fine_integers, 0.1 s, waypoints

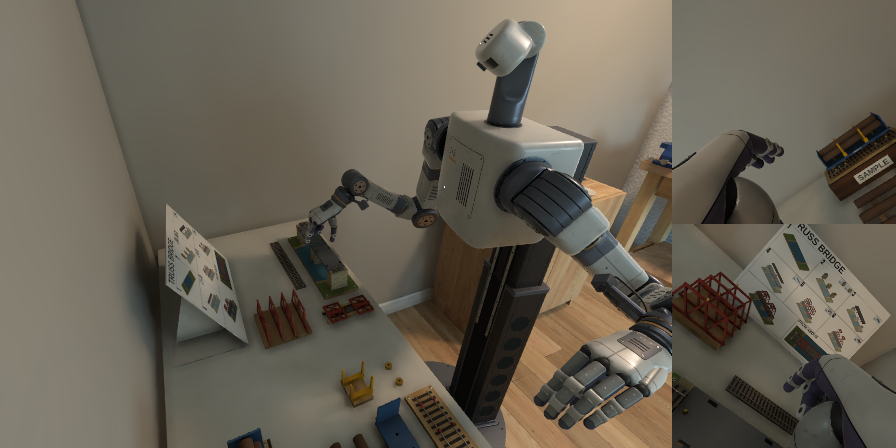R 442 -243 138, 12 -2 -99, 96 27 11, 51, tips 15 2 125, 15 91 126, 6 44 73, -10 40 66, -22 39 59. L 209 499 328, 56 14 -82, -79 -21 -58, 96, tips 15 12 123, 21 -106 124, 4 -106 125, -13 -107 122, -28 -104 102. Base. Camera 568 729 778, -16 -85 -51, -98 18 1
44224,-24339,13842,18342,24093,890,5061,1516,176,12503,1538,9099,12616,616,4375,7326,-994,4036,6556,-2154,3949,5914,20879,49906,32780,-20659,15984,-5107,9600,1505,1200,12308,2111,-10566,12424,397,-10619,12530,-1255,-10689,12155,-2815,-10437,10222,0,0,0

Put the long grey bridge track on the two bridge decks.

47693,-26253,12889,17460,23132,1939,5082,1512,157,12400,1536,9113,12559,616,4375,7426,-979,4037,6689,-2134,3929,5869,20892,49894,32784,-20681,15997,-5146,9600,1503,1196,12310,2112,-10563,12425,397,-10616,12531,-1257,-10692,12153,-2815,-10436,10223,9,-2,-3
